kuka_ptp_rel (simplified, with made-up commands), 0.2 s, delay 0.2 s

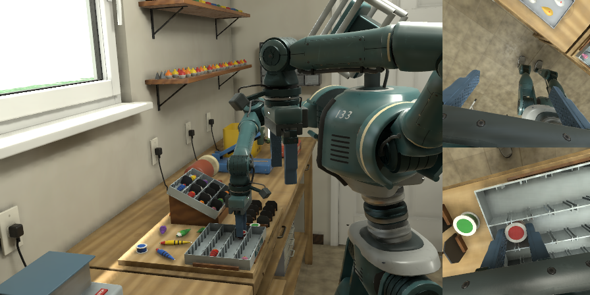R joints 88 56 -117 125 -108 68 94, 340 -221 46, 1 -1 -100, 36 93 -1, 31. L joints -5 127 31 122 -47 88 -137, 314 274 375, 0 0 -100, 0 -100 0, 110. Torso joints 492. Base. Camera 489 1078 603, -7 -97 -22, -100 9 -5

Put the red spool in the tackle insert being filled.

R: GRIP(46.1)
